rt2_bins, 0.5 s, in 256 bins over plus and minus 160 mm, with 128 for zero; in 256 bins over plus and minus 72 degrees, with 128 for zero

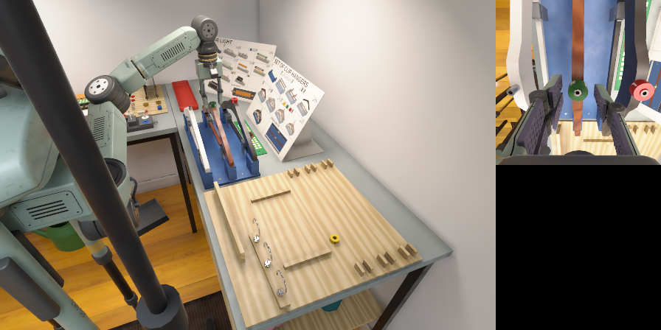R 592 411 221, 0 -1 -100, 100 -3 0, 42. Base. Camera 376 -520 681, 27 73 -63, 93 -37 -3

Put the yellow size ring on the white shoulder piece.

0 147 64 137 128 128 131 166 128 128 128
